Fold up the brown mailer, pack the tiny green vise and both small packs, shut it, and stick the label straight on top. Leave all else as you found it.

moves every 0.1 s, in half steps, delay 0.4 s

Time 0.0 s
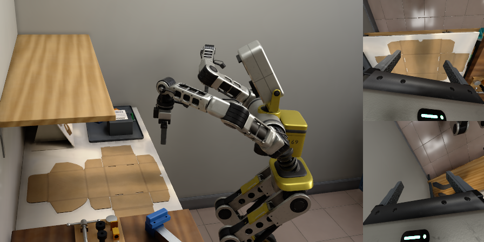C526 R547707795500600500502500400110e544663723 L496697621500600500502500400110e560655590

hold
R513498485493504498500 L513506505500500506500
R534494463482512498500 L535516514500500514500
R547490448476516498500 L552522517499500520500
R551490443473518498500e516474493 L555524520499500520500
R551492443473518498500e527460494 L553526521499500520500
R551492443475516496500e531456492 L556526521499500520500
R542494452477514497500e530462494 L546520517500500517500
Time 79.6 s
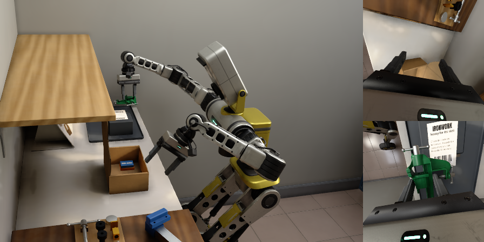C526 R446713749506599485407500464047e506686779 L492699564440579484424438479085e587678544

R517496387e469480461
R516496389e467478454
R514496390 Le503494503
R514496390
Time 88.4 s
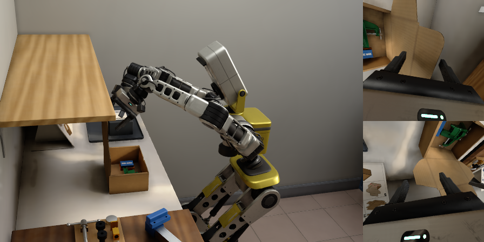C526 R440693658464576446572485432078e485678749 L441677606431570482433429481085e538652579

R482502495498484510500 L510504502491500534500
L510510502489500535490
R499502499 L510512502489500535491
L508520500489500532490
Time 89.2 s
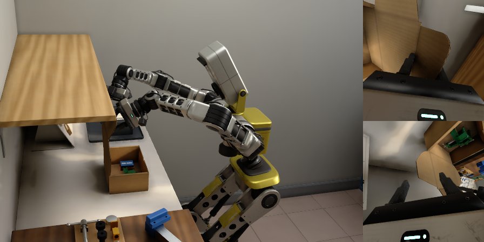C526 R431694655470570435591500458078e483683746 L439683605415546476455411488047e543651575

L504516502490500537500e478530491
L504512502490500537494
L504510502489500535500
L504508502489500535496e469546493
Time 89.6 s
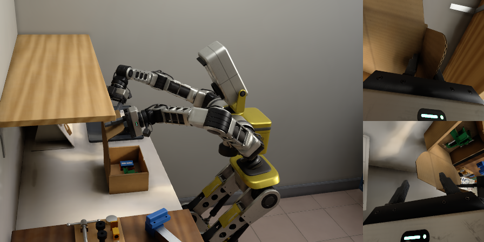C526 R431694655471571436591500458078e483683746 L440685606407526474475403493030e542654572

L504508502490500537500e468558489
L504506502490500537500e469562491
L504504502489500538500
L504502502489500535500e475550499
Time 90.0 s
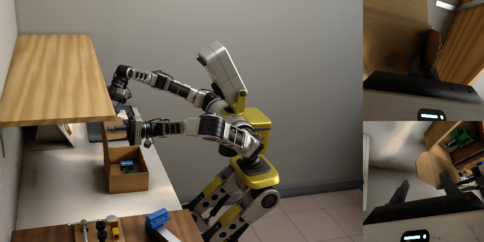C526 R431694655471571436591500458078e483683746 L442688606404499473501400500016e537660571

L503502500494500522500
L501502501500500506500
L499500499505500487500e510496490
L496496498508500473506
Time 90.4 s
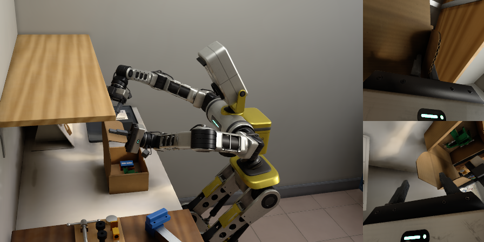C526 R431694655471571436591500458078e483683746 L443689606408469475530405508012e531672570

L496494498509500466500
L496494498510500463507
L494494497512500464500
L494492497512500464510
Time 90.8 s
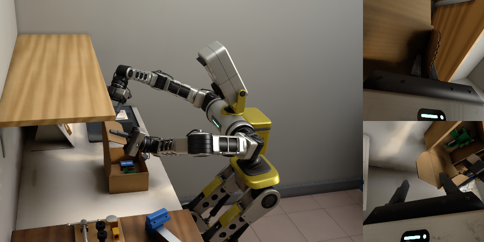C526 R431694655471571436591500458078e483683746 L443690606411462475537408510012e530675569

L494490497511500465500
L499488499511500465510
L516484496509500466500e531460501
L537480495511500471504e543460496
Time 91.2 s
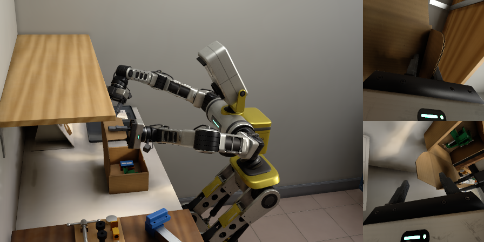C526 R431694655471571436591500458078e483683746 L442688606404491473509400502026e535669566

R500500500 L560480490513500479500
L568484485516500488504
L550494477523498486500
L521504472530498485500
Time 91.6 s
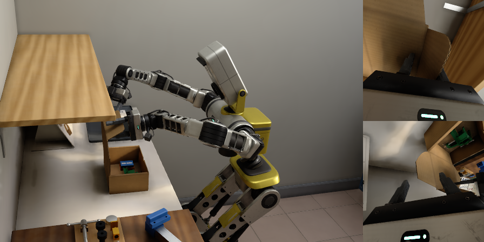C526 R431694655471571436591500458078e483683746 L442685605405518474483402495046e541662566

L502510470534498484500
L499514470534498484505
L499514470534498484500
L498514469534498484503
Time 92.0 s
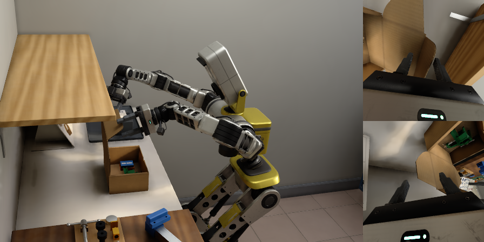C526 R431694655471571436591500458078e483683746 L454682603408531476472405486054e552659561

L498512469533498485500
L499512470533498485503
L499512470534498484500e509512489
L498512472534498484503
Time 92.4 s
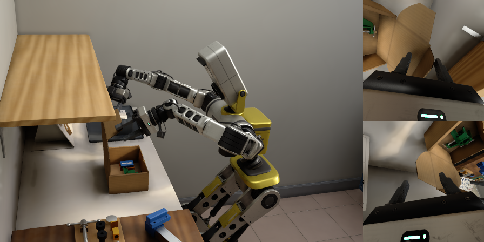C526 R431694655471571436591500458078e483683746 L455685596414549486460418460059e556663556

L499514470533498485500
L499514470533498485503
L499512470533498483500
L498512472533498483503
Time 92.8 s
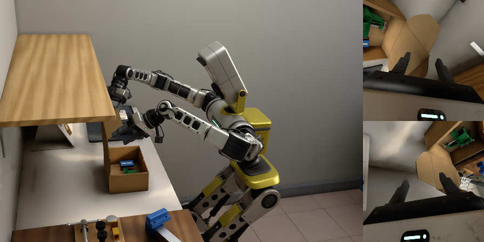C526 R431694655471571436591500458078e483683746 L454687590420559497452433443065e558667553

L498512472534498484500
L499512470533498485503
L499512470533498485500
L499512473533498485500
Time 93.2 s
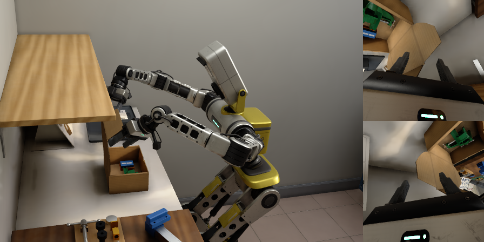C526 R431694655471571436591500458078e483683746 L454689584427568512447456428071e558671551

L499510479526500489500
L499506484516500493500
L499502493507500496500
hold
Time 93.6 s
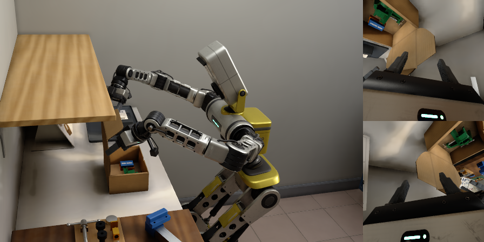C526 R431694655471571436591500458078e483683746 L454692577437571531444485419077e556675550

hold
hold
R488526476500500500497 L477526514
R477550450500500500494 L453552528500500500496e464508515
